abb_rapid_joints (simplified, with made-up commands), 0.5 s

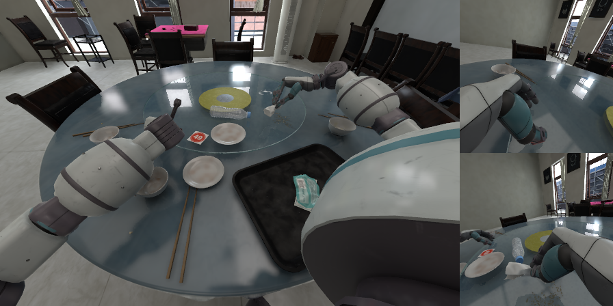R joints 1 60 55 86 120 -70 -16, 521 -722 116, 22 66 -71, 97 -9 22, 0, tips 21 48 154, 30 63 155, 7 61 154. L joints 102 6 -80 95 12 -78 129, 794 -304 63, 35 -62 -70, -89 -46 -4, 62, tips 21 -17 154, 30 -99 155, 5 -99 154. Torso joints 279. Camera 230 -60 480, 46 -52 -71, -75 -66 0
T_ROB_R: MoveAbsJ [0.9,60.3,54.9,86.5,120.3,-70.1,-15.9], v10, fine, tool0;
T_ROB_R: g_MoveTo 0.0;
T_ROB_R: Set_thumb [21.2,47.9,154.1];
T_ROB_R: Set_index [29.6,62.9,154.9];
T_ROB_R: Set_middle [7.0,61.1,153.6];
T_ROB_L: MoveAbsJ [102.2,6.1,-80.2,95.3,12.5,-78.4,129.3], v10, fine, tool0;
T_ROB_L: g_MoveTo 61.7;
T_ROB_L: Set_thumb [21.1,-16.8,153.5];
T_ROB_L: Set_index [29.7,-98.9,154.5];
T_ROB_L: Set_middle [5.2,-98.8,153.9];
Set_torso [279.2];

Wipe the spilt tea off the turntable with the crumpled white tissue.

T_ROB_R: MoveAbsJ [4.7,65.1,51.3,73.6,124.1,-74.6,-22.8], v150, fine, tool0;
T_ROB_R: Set_thumb [25.5,82.7,139.2];
T_ROB_R: Set_index [28.4,39.0,144.3];
T_ROB_R: Set_middle [7.1,52.6,148.6];
T_ROB_L: MoveAbsJ [101.8,6.1,-80.0,94.7,13.2,-78.2,129.4], v10, fine, tool0;
T_ROB_L: g_MoveTo 62.6;
T_ROB_L: Set_thumb [20.9,-16.9,153.1];
T_ROB_L: Set_index [29.7,-98.8,154.6];
T_ROB_L: Set_middle [2.8,-101.0,155.2];
